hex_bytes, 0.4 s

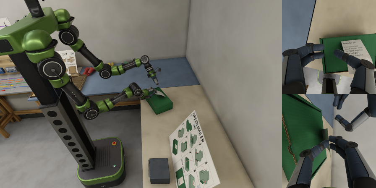R 30 850 1045, 74 33 58, 31 -94 13, 0, tips 0 -7 145, 12 6 146, -12 6 146. L 63 846 1156, 33 94 7, 22 0 -98, 22, tips 0 20 130, 12 -19 131, -12 -19 131. Base. Camera 992, -6 63 77, 100 10 0

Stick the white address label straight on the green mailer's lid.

80A6E77ED800800800FFF80080080080080080080080080080592A84F7B97EA8BDD36800800800800800800800800800800800800
